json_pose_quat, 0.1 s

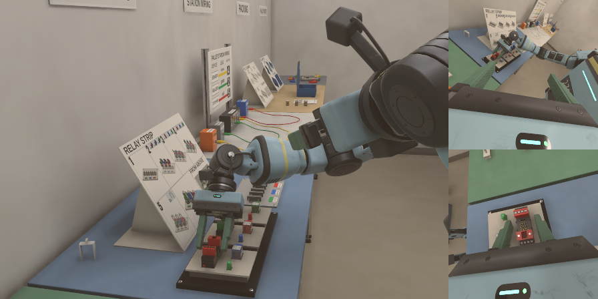R 586 -191 69, 18 69 -70, 97 -25 0, 46. L 417 180 425, 9 -94 -34, -94 -19 29, 110. Base. Camera 565 683 542, -1 -96 -28, -100 2 -3
{"right": {"position": [0.586, -0.191, 0.069], "rotation": [0.235, -0.730, -0.564, -0.306], "gripper": 0.046}, "left": {"position": [0.417, 0.180, 0.425], "rotation": [0.450, 0.684, -0.448, 0.359], "gripper": 0.110}, "base": [0.000, 0.000, 0.000]}

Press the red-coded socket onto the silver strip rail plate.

{"right": {"gripper": 0.006}, "left": {"position": [0.416, 0.180, 0.426]}}
